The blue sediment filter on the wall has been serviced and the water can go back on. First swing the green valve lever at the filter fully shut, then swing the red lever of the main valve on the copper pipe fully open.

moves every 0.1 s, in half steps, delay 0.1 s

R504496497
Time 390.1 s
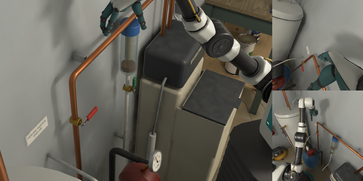C543 R497662491500600500405500470096t515488623i521606624m504606625r487607622l472604602e569674501

Rt507504501i500503499m500501500
Rt537527501i501509496m500509499r500504499
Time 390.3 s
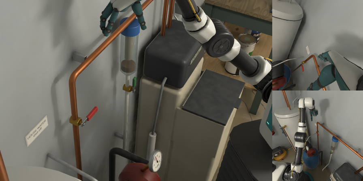C543 R497662491500600500405500470096t515488623i521606624m504606625r487607622l472604602e569674501

Rt558557487i503525486m500522495r499513495l497504497
Rt549581467i505530479m500538483r497528485l494509493
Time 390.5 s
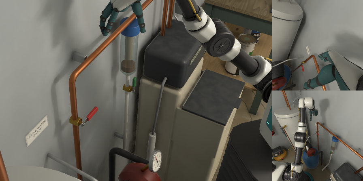C543 R497662491500600500405500470094t540502625i522611622m504612625r487609621l472605602e570673501

Rt509586453i504527478m500535479r496531480l490516486
Rt485560464r496521484l491516485
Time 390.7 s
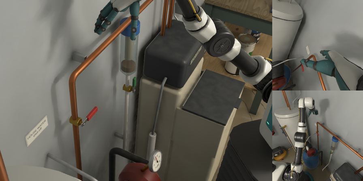C543 R497662491500600500405500470064t579556603i525632609m504639615r485628612l468609600e570673501

Rt481531481i501505495l494508492
Rt489511494i501502497m501500500
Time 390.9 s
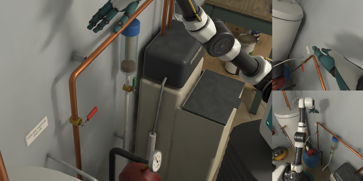C543 R497662491500600500405500470034t565596578i526639603m504651604r483642601l462619590e570673501

Rt496497507i502494505m501474518r501488510l499498501
Rt491489514i502484512m501417516r504440521l503474514
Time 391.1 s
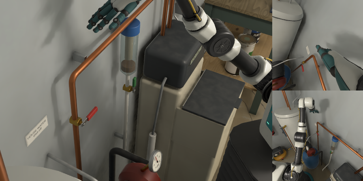C543 R497662491500600500405500470028t560601576i526638604m504650605r482642600l461618591e570673501

Rt483482516i503482513m501394475r507402493l512434505
Rt476484511i502481510m501424444r506415450l516423471
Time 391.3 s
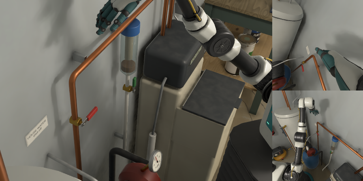C543 R497662491500600500405500470000t554594587i528625614m505591626r485602621l464602602e570673501

Rt483489504i501489504m501472451r505458440l511450452
Rt491494502i500494501
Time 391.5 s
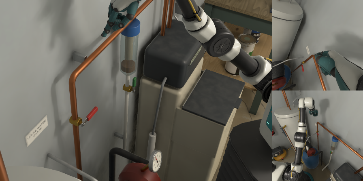C543 R497662491500600500405500470000t537583594i529612622m505540578r490538580l473540583e570673501

Rt498498499i500499499m500500493r500501489l503501483
Rt500497500m500501494r500501497
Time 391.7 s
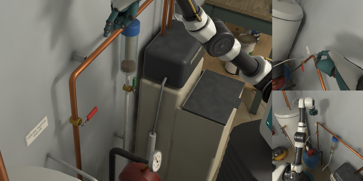C543 R497662491500600500405500470000t533580594i529609622m506540569r490537561l478536559e570673501

R496502490499500504500l500501497
R480508479498500511500
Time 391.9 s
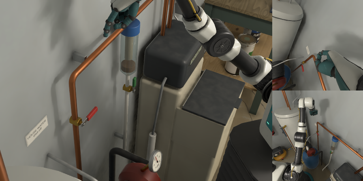C543 R497662491500600500405500470000t533579594i529609621m506540565r490538559l479537555e570673501

R466518463499500516500
R456526450497502521500
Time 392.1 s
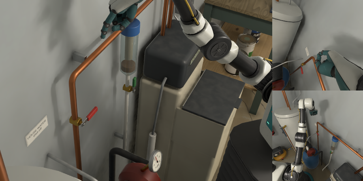C543 R494663489496600499405495470000t533578594i529609621m506541564r490538559l478537555e567676500

R459532448496502523500
R468532454495502521500
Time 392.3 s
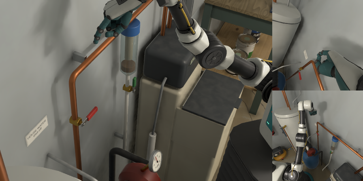C543 R489666484488599498405488471000t533578594i529609621m506541564r490538559l478537555e564682496

R480534465495502519500
R488536474495502517500
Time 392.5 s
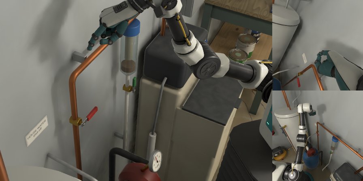C543 R485670479481598496406481472000t533578594i529609621m506541564r490538559l478537555e561690493

R495540479494502515500
R498544484496502513500
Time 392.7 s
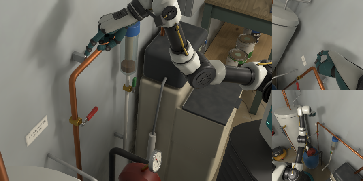C543 R484674477475597494407475473000t533578594i529609621m506541564r490538559l478537555e558698490

R501548492496504513500
R506550499496504513500
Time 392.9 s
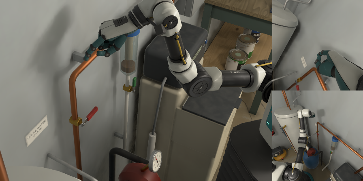C543 R483679476471595493408470474000t533578594i529609621m506541564r490538559l478537555e556707488

R511554506494504511500
R514558512496506511500
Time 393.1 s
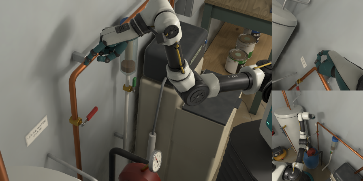C543 R483684476466594492409465476000t533578594i529609621m506541564r490538559l478537555e555715487

R515564520495508509500
R520568523495508509500
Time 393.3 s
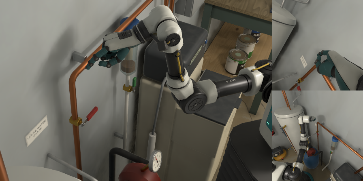C543 R484690477463592491410461479000t533578594i529609621m506541564r490538559l478537555e554724486

R523570529495510507500
R528574534497512507500
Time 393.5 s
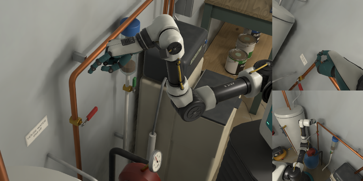C543 R486697480459591490411458482000t533578594i529609621m506541564r490538559l478537555e555734486

R531576540497514505500
R533580543499514504500
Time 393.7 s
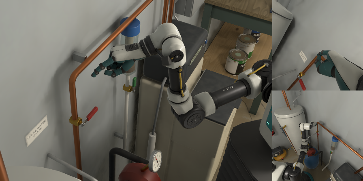C543 R488705484457590491411456487000t533578594i529609621m506541564r490538559l478537555e556743486

R536582547498516502500
R536582551498516502500
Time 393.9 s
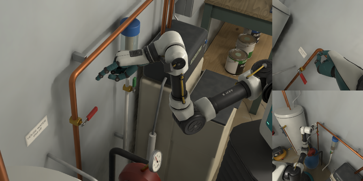C543 R491713489455589492411454492000t533578594i529609621m506541564r490538559l478537555e558753487

R539580553498518500500
R539580555500520500500
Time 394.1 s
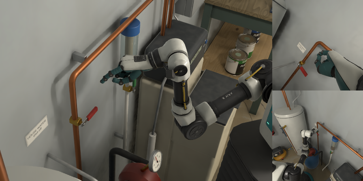C543 R494722494454588494412453497000t533578594i529609621m506541564r490538559l478537555e561762489

R541580554500520500500
R541580554500520498500
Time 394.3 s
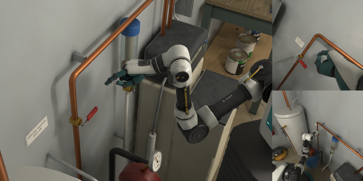C543 R498730500453588497412453504000t533578594i529609621m506541564r490538559l478537555e565770492

R541578556500522498500
R539576555502522498500
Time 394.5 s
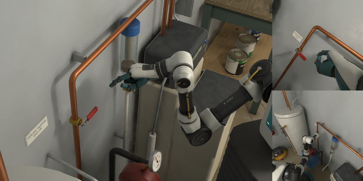C543 R502739506453589499412454510000t533578594i529609621m506541564r490538559l478537555e570779495

R539574555504522497500
R539572555504522497500
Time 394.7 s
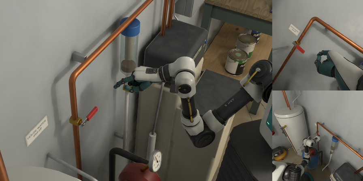C543 R506746512454589503413454517000t533578594i529609621m506541564r490538559l478537555e575786500

R537568553504522499500
R537568553504522499500
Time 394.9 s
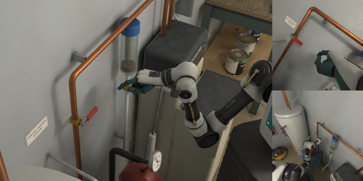C543 R509754517455589508414454523000t533578594i529609621m506541564r490538559l478537555e581792504

R536566551504522497500
R536566551504522497500
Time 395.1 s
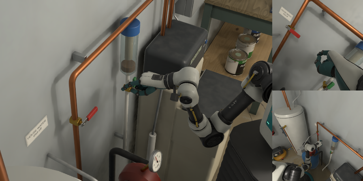C543 R513761523456589512416454529000t533578594i529609621m506541564r490538559l478537555e588798510

R536564551504524499500
R534564551506524499500
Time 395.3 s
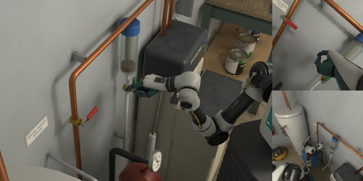C543 R516768529458589516418455535000t533578594i529609621m506541564r490538559l478537555e595802516

R534562551506522501500
R532562552506522501500
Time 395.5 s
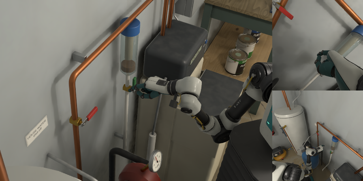C543 R519774534459589521421454540000t533578594i529609621m506541564r490538559l478537555e603805522

R528558550506520501500
R520554548509520503500
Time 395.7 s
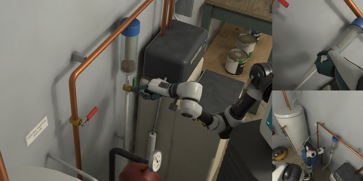C543 R522781540460588526424453545000t533578594i529609621m506541564r490538559l478537555e611807529

R512544539507516505500
R507532529507510505500
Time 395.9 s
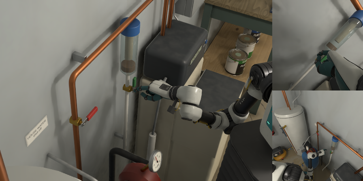C543 R524786545461587531428451549000t533578594i529609621m506541564r490538559l478537555e617807536

R503518518505506503500
R499506508
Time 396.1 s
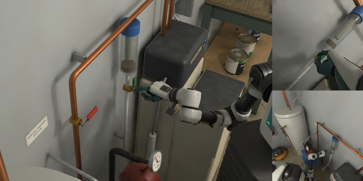C543 R524789548461586534430448550000t533578594i529609621m506541564r490538559l478537555e621807540

hold
hold
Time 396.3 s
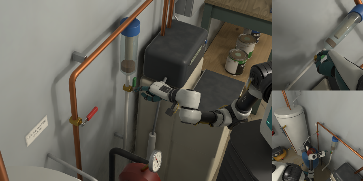C543 R524790549461585534431448550000t533578594i529609621m506541564r490538559l478537555e622807542

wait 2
R501496496
R501494496
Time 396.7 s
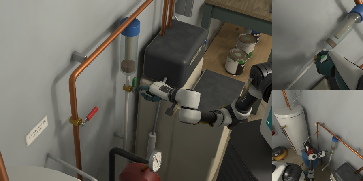C543 R524790548461585534431448550000t533578594i529609621m506541564r490538559l478537555e622806542

R501494496
hold
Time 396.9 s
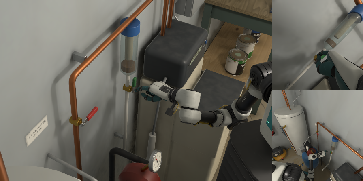C543 R524790548461585534431448550000t533578594i529609621m506541564r490538559l478537555e622807542

hold
R485508508503500506500
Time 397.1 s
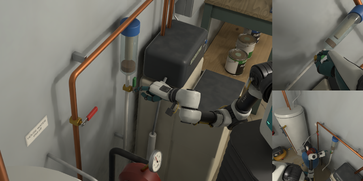C543 R524789548461585534431448550000t533578594i529609621m506541564r490538559l478537555e622807542

R467518521506502513500
R456520529509502517500
